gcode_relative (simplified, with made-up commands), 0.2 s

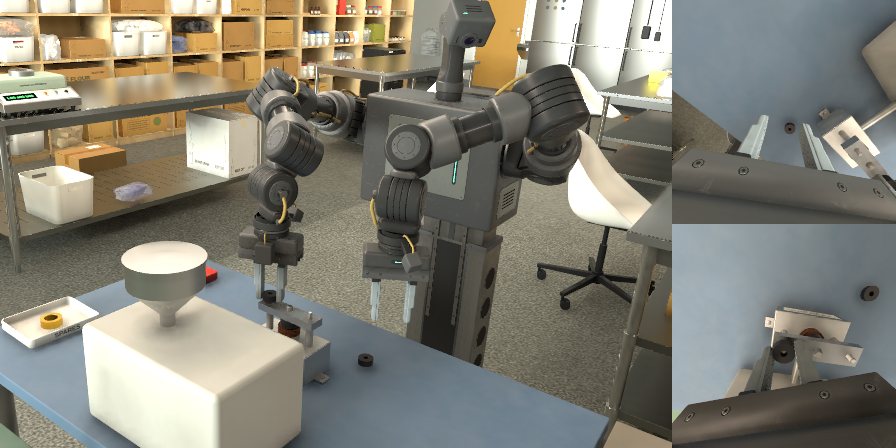R 620 -48 975, 0 0 -100, -38 93 0, 29. L 570 186 997, 0 0 -100, 55 -84 0, 44. Base. Camera 1436 659 1516, -77 -53 -34, -58 81 5

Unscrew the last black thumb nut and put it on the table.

T1 G91 G1 X0.0 Y0.0 Z0.0 A0.0 B0.0 C23.1 S19.4
T2 G91 G1 X0.0 Y0.0 Z0.0 A0.0 B0.0 C0.0 S44.8
